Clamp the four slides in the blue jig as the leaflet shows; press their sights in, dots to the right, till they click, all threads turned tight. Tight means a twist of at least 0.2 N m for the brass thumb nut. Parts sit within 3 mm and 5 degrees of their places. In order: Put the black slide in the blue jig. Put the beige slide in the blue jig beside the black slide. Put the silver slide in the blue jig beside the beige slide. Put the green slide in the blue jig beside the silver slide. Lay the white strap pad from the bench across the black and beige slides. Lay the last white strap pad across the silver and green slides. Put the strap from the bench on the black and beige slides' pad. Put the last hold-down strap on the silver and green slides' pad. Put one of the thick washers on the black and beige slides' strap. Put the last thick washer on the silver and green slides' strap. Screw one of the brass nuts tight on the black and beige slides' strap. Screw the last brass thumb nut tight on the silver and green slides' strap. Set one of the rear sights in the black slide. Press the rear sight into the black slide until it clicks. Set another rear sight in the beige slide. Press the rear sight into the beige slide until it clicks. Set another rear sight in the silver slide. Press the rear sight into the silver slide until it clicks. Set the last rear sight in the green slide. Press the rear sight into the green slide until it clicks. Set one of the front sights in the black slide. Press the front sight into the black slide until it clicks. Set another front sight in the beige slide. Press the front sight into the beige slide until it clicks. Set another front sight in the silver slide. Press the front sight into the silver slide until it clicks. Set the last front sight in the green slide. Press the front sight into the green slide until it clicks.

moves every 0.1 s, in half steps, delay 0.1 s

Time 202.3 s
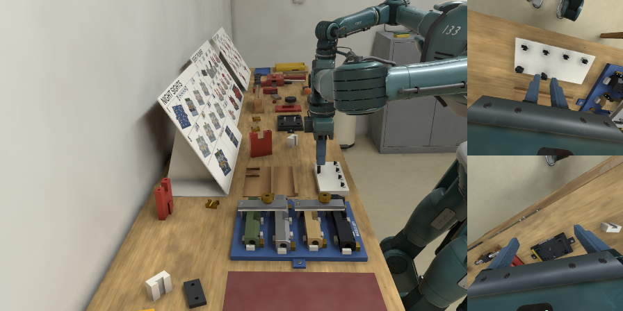C524 R574600593501600501465501406110e640535627 L551617496500600500490500400021e551546422

hold
hold
L498510498
L498520498
L500522498
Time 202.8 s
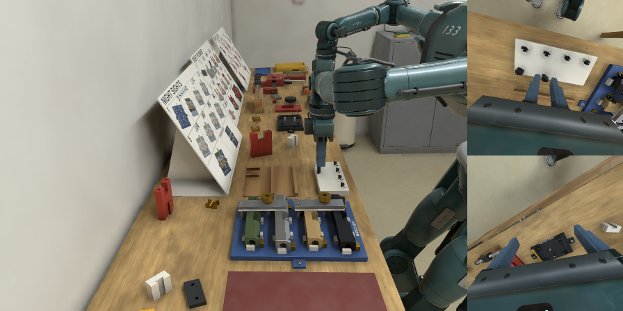C524 R574600593501600501465501406110e640535627 L550619496500600500490500401021e551547422

L500516500
hold
L500504500
L500500500500500500479
hold
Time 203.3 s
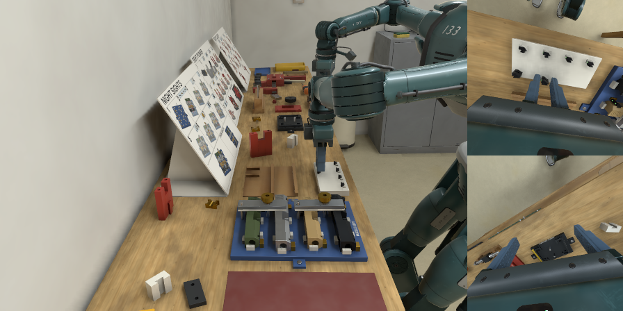C524 R574600593501600501465501406110e640535627 L550621496500600500490500401016e551549422

L500500500
hold
hold
hold
L500476498
L497450492
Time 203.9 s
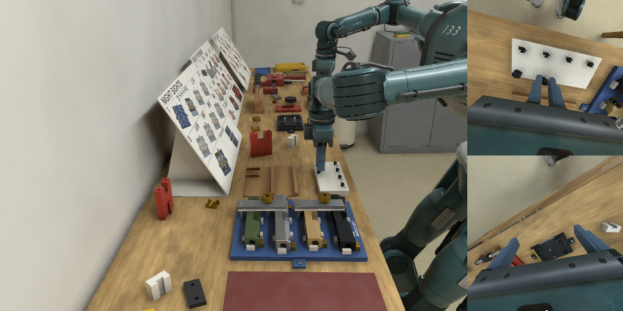C524 R574600593501600501465501406110e640535627 L550619496500600500490500401014e551548422

L480436467498500500500
L459438438496498501500
L442462409492498499500
L431488392490498500500
L427502385490498502500
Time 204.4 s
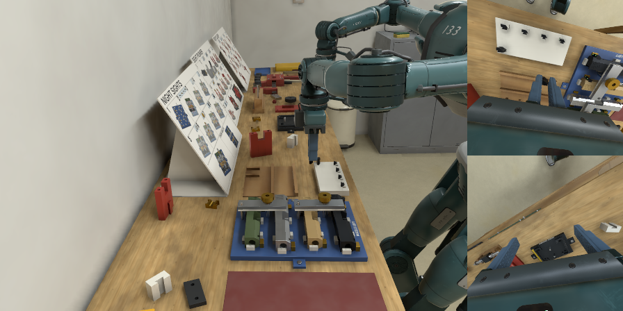C524 R574600593501600501465501406110e640535627 L539608477500600495491495401014e556542407

L428504389492498501500e532496438
L441512407492498501500e523496459
L456520431494498501500
L475534462
L489540486
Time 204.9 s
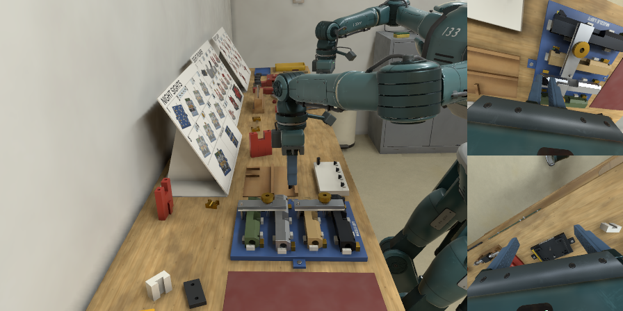C524 R574600593501600501465501406110e640536627 L525612455500600490492490401014e562543396

L498528498498500500500
hold
hold
L502500500
hold
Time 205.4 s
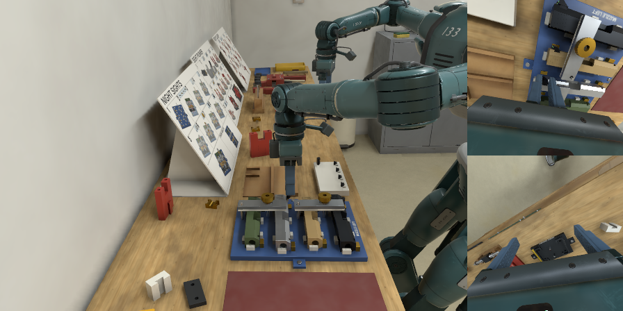C524 R574600593501600501465501406110e640536627 L525616455500599489492489401014e562544397

L500504500
L500508500
L500506502
L499502504
L497500507502500502500
L497500505504500501500
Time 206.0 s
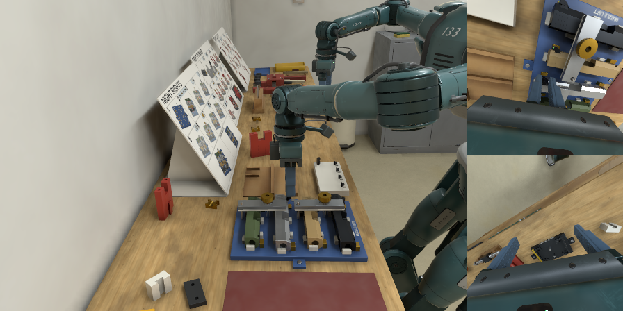C524 R574600593501600501465501406110e640536627 L525617455500599489493489401014e561544397

L497502505508500501500
L497502505512500500500
L496502503514500500500
L498504500514502500500
L500504500
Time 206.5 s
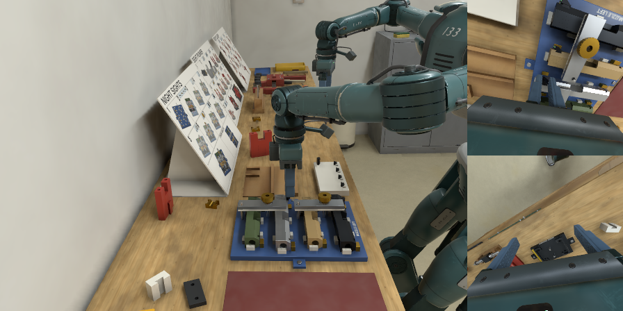C524 R574600593501600501465501406110e640536627 L525617455500600497493497400014e564545393

L500506500
L500508500
L500508500
hold
L500502500
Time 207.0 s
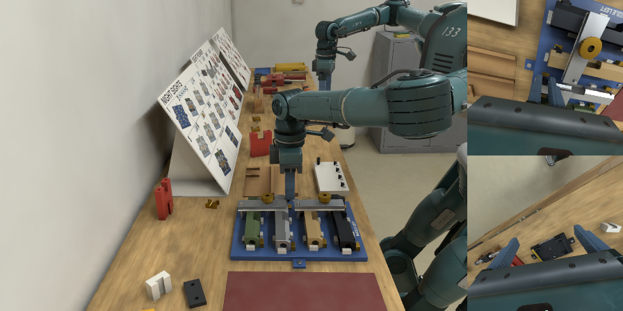C524 R574600593501600501465501406110e640536627 L525618455500600499492499400014e564546393

hold
hold
L500500500500500500510
L500500500500500500504
hold
hold
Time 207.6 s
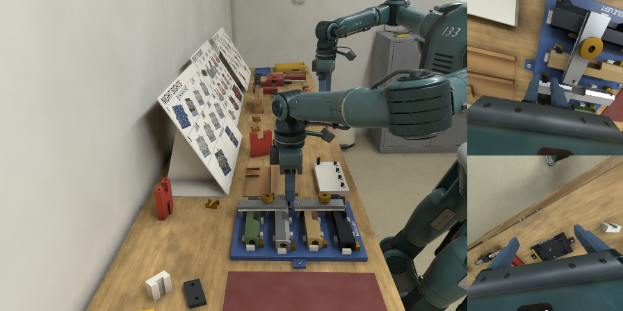C524 R574600593501600501465501406110e640536627 L525619455500600499492499400018e564546393

L503496506
L509490515
L509494519
L507506517
L506514511502500498500
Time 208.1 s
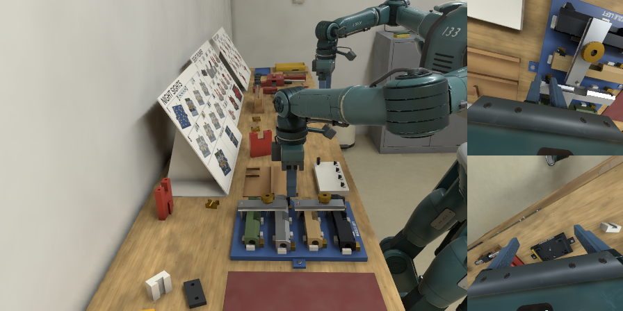C524 R574600594501600501465501406110e640536627 L526618458500600499492499400018e563546394

L503514506
L500510502500500500500
hold
hold
hold
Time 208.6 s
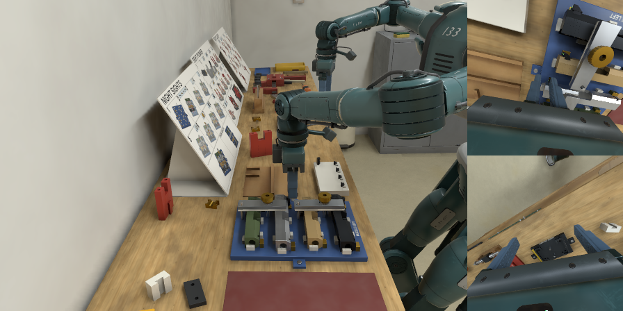C524 R574600593501600501465501406110e640536627 L527620459500600500492500400018e563547395

L500514500
L500522500
L500530498
L500538498
hold
L500538498
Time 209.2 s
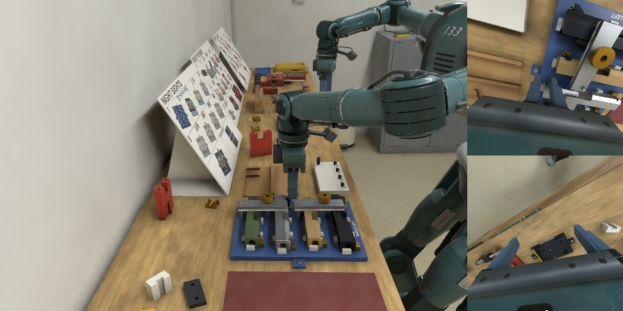C524 R574600594501600501465501406110e640536627 L527620459498600499493499400018e562547395

hold
L500534498
L500520498
L500506500
L500504500
L500504500
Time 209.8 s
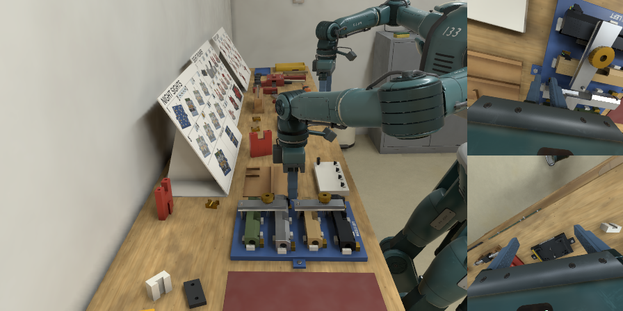C524 R574600593501600501465501406110e640536627 L527620459500600499492499400018e562547395

hold
hold
L503482506
L509462517502500500503
L527464552500498500500e484482525
